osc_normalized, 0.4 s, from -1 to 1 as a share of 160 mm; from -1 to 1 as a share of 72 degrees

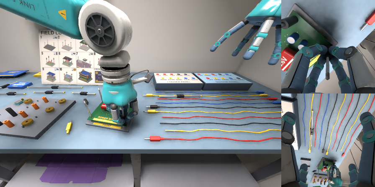R 467 -302 206, -4 18 -98, -83 54 13, 126, tips 0 -73 123, 72 0 123, 0 72 123, -72 0 123. L 354 52 51, 0 0 -100, -21 -98 0, 7, tips 0 11 123, 11 0 123, 0 -10 124, -10 0 124. Base. Head 0 34. Camera 165 0 267, 82 0 -57, 0 -100 0

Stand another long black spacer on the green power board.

[0.000, 0.000, 0.000, 0.000, 0.000, 0.000, -1.00, 0.000, 0.000, 0.000, 0.000, 0.000, 0.000, 0.000, 0.000, 0.000, 0.000, 0.000, 0.000, 0.000, 0.000, 0.000, 0.000, 0.000, 0.000, 0.75, 0.000, 0.047, 0.009, 0.050, 0.000, 0.010, 0.000, -0.054, 0.010, -0.051, 0.000, 0.008, 0.000, 0.000, 0.000, 0.000, 0.000]
